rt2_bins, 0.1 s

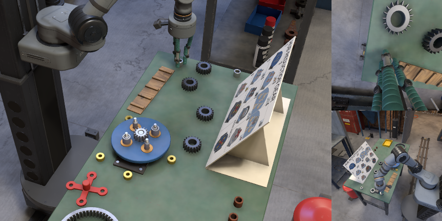R 452 194 21, 0 0 -100, 84 -54 0, 24. Base. Camera 854 -1175 1135, -22 68 -70, 94 34 3

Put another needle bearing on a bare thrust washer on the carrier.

0 128 127 136 128 128 128 218 128 128 128
